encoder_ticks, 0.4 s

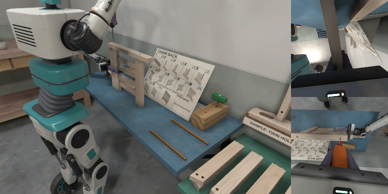R joints 137 8 -99 85 -58 94 -84, 415 1 423, 23 -8 -97, 37 93 1, 42. L joints 66 32 -108 77 10 60 49, 395 -45 141, -25 -97 3, 97 -25 -1, 20. Torso joints 398. Base. Camera -370 -837 563, 69 53 -49, 61 -79 1
3605,2134,920,3018,1389,3114,1089,42,2802,2413,814,2925,2156,2729,2607,20,398,0,0,2048

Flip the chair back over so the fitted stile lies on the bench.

3640,2263,915,3108,1341,3100,1025,32,2834,2434,812,2974,2153,2698,2630,0,398,0,0,2048
